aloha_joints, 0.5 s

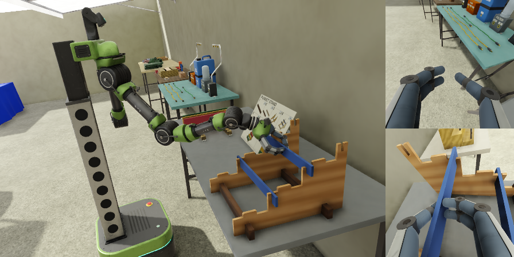R joints 48 37 75 20 -44 106, 593 -818 208, 20 -76 -62, -98 -11 -19, 2, tips 0 -23 146, 12 -4 135, -12 -4 134. L joints 82 6 137 59 -99 79, 282 646 272, 44 69 -57, 85 -53 0, 19, tips 0 18 146, 12 -18 146, -12 -17 147. Torso joints 518. Base. Camera -17 -1588 692, 30 89 -35, 93 -36 -12
[1.433, 0.098, 2.394, 1.028, -1.733, 1.379, 0.15, 0.000, 0.018, 0.146, 0.012, -0.018, 0.146, -0.012, -0.017, 0.147, 0.831, 0.644, 1.300, 0.342, -0.768, 1.852, 0.02, 0.000, -0.023, 0.146, 0.012, -0.004, 0.135, -0.012, -0.004, 0.134, 0.518, 0.000, 0.000, 0.000]

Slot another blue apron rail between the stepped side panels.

[1.434, 0.097, 2.394, 1.029, -1.733, 1.379, 0.15, 0.000, 0.018, 0.146, 0.012, -0.018, 0.146, -0.012, -0.017, 0.147, 0.835, 0.631, 1.300, 0.366, -0.730, 1.843, 0.00, 0.000, 0.006, 0.133, 0.012, -0.020, 0.122, -0.012, -0.019, 0.122, 0.518, 0.000, 0.000, 0.000]
